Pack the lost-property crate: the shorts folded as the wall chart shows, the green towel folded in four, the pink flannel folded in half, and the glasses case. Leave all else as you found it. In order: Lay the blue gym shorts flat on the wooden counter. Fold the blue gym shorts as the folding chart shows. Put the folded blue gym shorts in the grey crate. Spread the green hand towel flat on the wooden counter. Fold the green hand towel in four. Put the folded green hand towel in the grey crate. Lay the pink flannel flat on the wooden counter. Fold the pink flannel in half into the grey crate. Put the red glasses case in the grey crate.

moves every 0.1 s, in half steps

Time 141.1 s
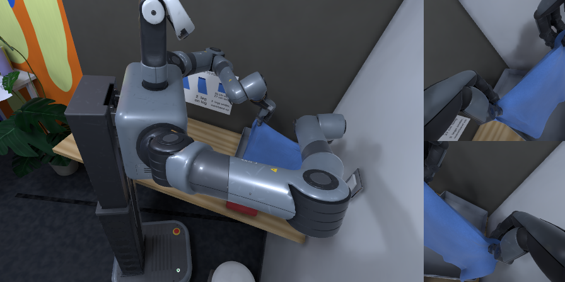C543 R607640402500600500557500582001t517541622i525559626m506558626r487549621e550576304 L567641435499600500422499437001t517466624i524448625m506449626r487452621e513609501

hold
hold
hold
hold
hold
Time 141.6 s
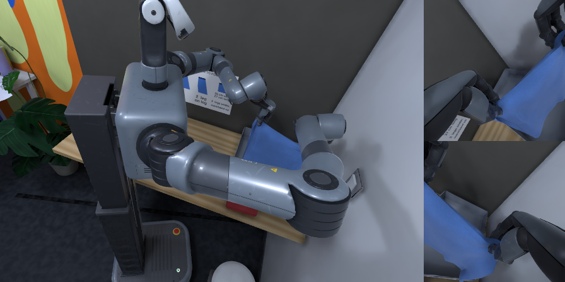C543 R607640402500600500557500582001t517541622i525559626m506558626r487549621e550576304 L567641435499600500422499437001t517466624i524448625m506449626r487452621e513609501

hold
hold
hold
hold
hold
hold
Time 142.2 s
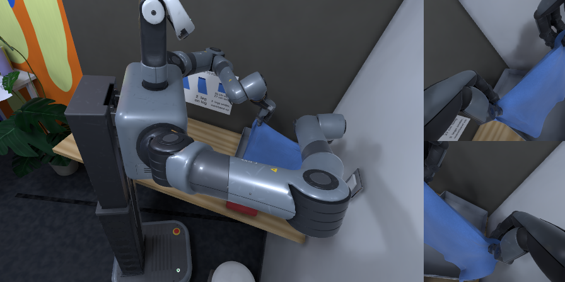C543 R607640402500600500557500582001t517541622i525559626m506558626r487549621e550576304 L567641435499600500422499437001t517466624i524448625m506449626r487452621e513609501

hold
hold
hold
hold
hold
hold
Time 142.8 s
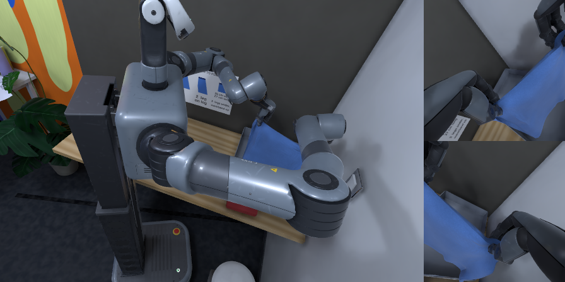C543 R607640402500600500557500582001t517541622i525559626m506558626r487549621e550576304 L567641435499600500422499437001t517466624i524448625m506449626r487452621e513609501

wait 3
R500498500500502500500 L504498502500502500500
R503498501502506499500 L510498508502506499500e492480510
R504500500502510499500 L515498514502510499500e484468516
R506500499501512497500 L519498517501512497500e481472516
R507500500501514497500 L526498520501514497500
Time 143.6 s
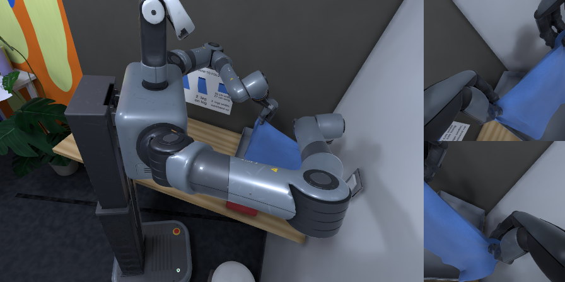C543 R608640402501600501563499578001t517541622i525559626m506558626r487549621e550576304 L570641437500600501418501442001t517466624i524448625m506449626r487452621e511604504

R510500501502516496500 L529498522502516496500
R510500501502518496500 L532498523503518498500
R510498501502518499500 L532498523503518498500
R509498499502516499500 L533498520501518497500
R509498499502516496500 L533498520501518497500e483508507
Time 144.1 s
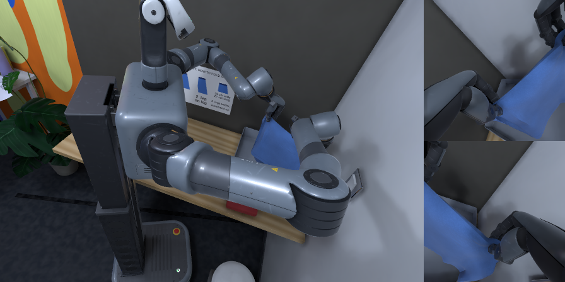C543 R611640403503600503574496567001t517541622i525559626m506558626r487549621e551577305 L579641443503600502410503456001t518466624i524448625m506449626r487452621e506602507

R510500501502518496500 L534498522502518496500e485508506
R510500501502518496500 L533498520502518496500e486496508
R510500501502518496500 L536498521502518496500
R508498502501518495500 L536498518502518496500
R510498501500518496500m500483492 L536498518502518496500
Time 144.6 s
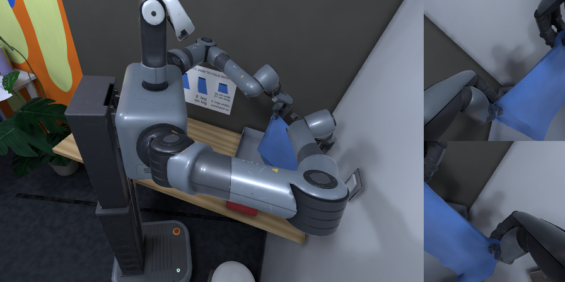C543 R613640403506600504583492555001t517541622i525559626m506559626r487549621e552579306 L588641448506600504405507470001t518466624i524448625m506449626r487452621e503602509

R508502502501516497500 L535498519501516495500
R508500502502516496500r500499500e505496513 L536498518501516495500
R508500502502518496500t506533482m500483491 L538500517502518496500
R506500503500518496500 L538500517502518496500
R506502503500518496500 L535502516501518497500
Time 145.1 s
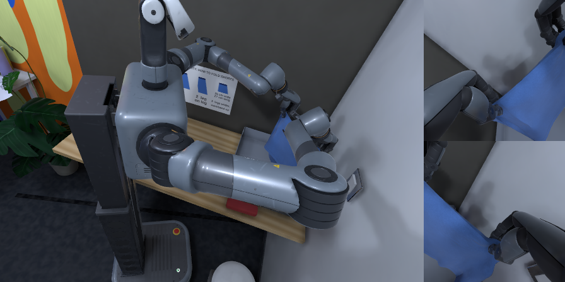C543 R616641404511599504591489540001t517541622i525559626m506558627r487549622e554579309 L599641453510599504401511487001t518466624i524448625m506449626r487452621e502602509

R506500503502518496500 L537500515501518497500
R506500503502518496500 L537500515502518496500
R506502503500516496500t506533482 L537500515501518495500
R506502506500516496500 L536502514501518495500
R504504507500518496500r500498499 L536502514500518496500
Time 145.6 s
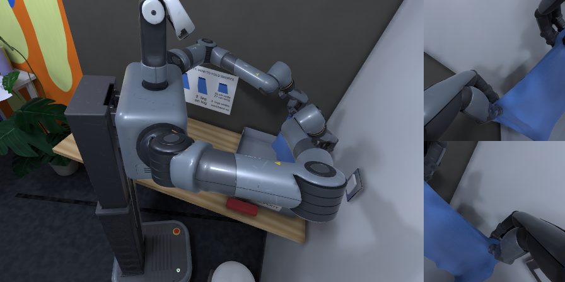C543 R618641406515599503596485524001t516541622i525559626m506558627r487549622e556581313 L609641456514599503401514504001t518466624i524448625m506448626r487452621e504603508

R504504507500518496500 L536502514500518496500
R504504507500518496500 L536502514500518496500
R504504507500518496500 L535504512502518496500
R503506505500518496500i498472487 L534504510502518496500i498526487
R501506506500516496500 L536504509500516496500
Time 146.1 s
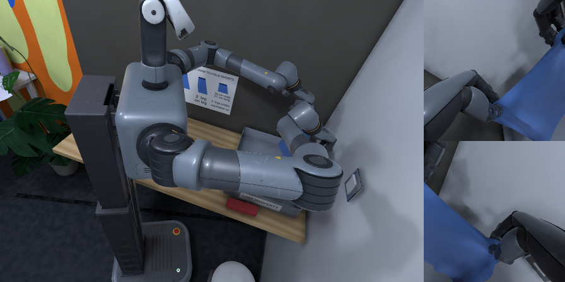C543 R620643408518598501598482509001t516541622i524558626m506558627r487549621e558583320 L618643459518598501403517519001t519465624i524448625m506448626r487452621e507604506

R500506507500516496500 L536504509500516496500
R501508509498518497500 L533508508500518496500e517496490
R501512509499518498500 L533510508500518496500
R501512509499518498500 L533512508500518496500
R500514507498518497500e504504530 L532514507501518497500
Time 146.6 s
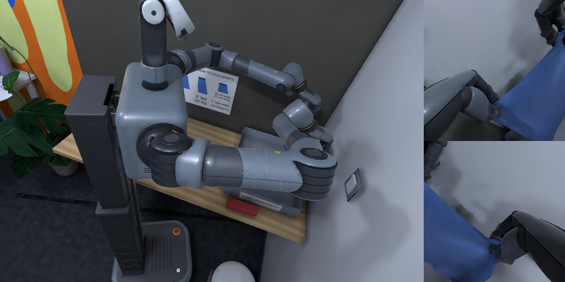C543 R620645410521598497597479492001t516541622i524558626m506558627r487549621e559586327 L629645461522598496409522535001t519465624i524448626m506448626r487452621e512605503

R500516507498516497500e504506535 L532514502501518497500
R498520504500516496500e504512530 L530518499500516496500
R500524500500514496500e502512520 L526522496500514496500
R505530497498510497500 L526530494501512497500
R511538496 L526536494
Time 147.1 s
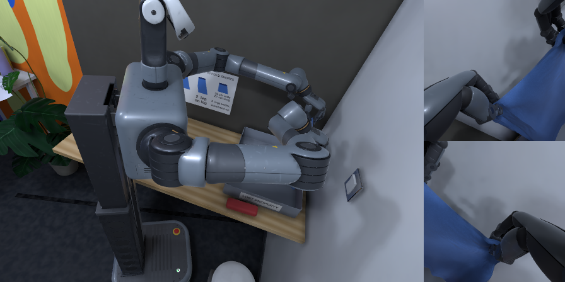C543 R621651412524597493595475479001t515541622i524558626m506558627r487549621e560588334 L636651460524597493415524547001t519465624i524448626m506448626r487452621e519607497

R515546491499504498500 L524542493499504498500
R515548491499504498500 L519546493499504498500
R515546494 L516546495
R510546494 L512546497t504460479m500516492
R507542496e501518509 L511542498
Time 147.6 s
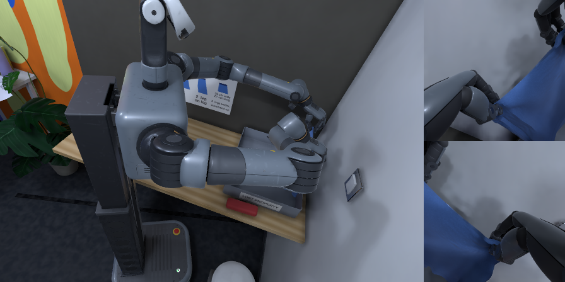C543 R625662410525596492594474477001t515541622i524557626m506558627r487549621e561596337 L641662459524597492416525549001t519465624i524448626m506448626r487452621e524613491

R505538497 L506538499
R504528495 L504528500t504459479m500516491
R501520497 L502520499
R499510498 L500508500
hold
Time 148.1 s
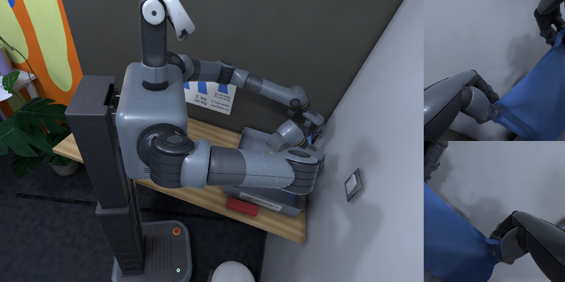C543 R627670410525596492594474477001t515541622i524557626m506558627r487548621e561599339 L643670458524597492416525549001t519465624i524447626m506449626r487452621e525616488

Li498527486
hold
hold
hold
hold
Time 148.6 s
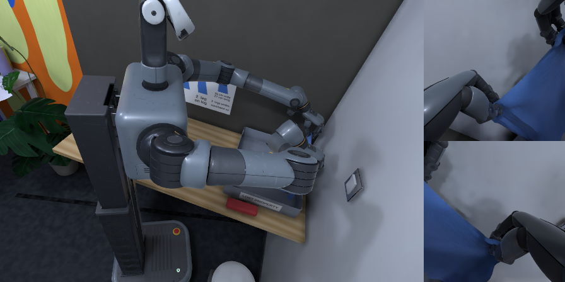C543 R627670410525596492594474477001t515541622i524557626m506558627r487548621e561599339 L643670458525597492416525549001t519465624i524447626m506449626r487452621e525616488

hold
hold
hold
hold
hold
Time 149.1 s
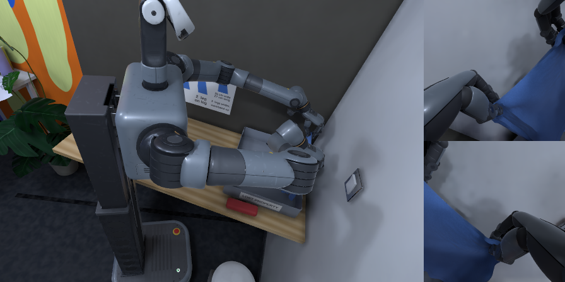C543 R627670410525596492594474477001t515541622i524557626m506558627r487548621e561599339 L643670458525597492416525549001t519465624i524447626m506449626r487452621e525616488

hold
hold
hold
hold
hold
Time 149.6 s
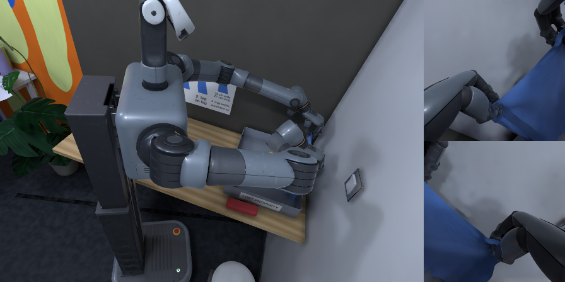C543 R627670410525596492594474477001t515541622i524557626m506558627r487548621e561599339 L643670458525597492416525549001t519465624i524447626m506449626r487452621e525616488

hold
hold
hold
hold
hold
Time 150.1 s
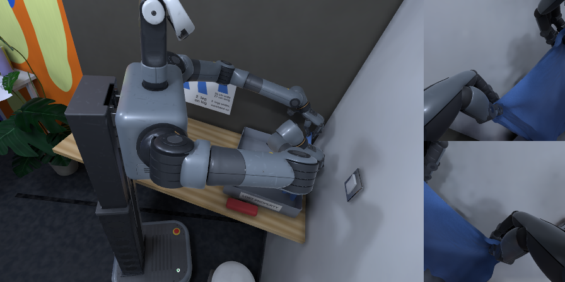C543 R627670410525596492594474477001t515541622i524557626m506558627r487548621e561599339 L643670458525597492416525549001t519465624i524447626m506449626r487452621e525616488

hold
hold
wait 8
R493504500 L494502501
R488508500501500502500 L490506503
R483514503 L482514506501500502500
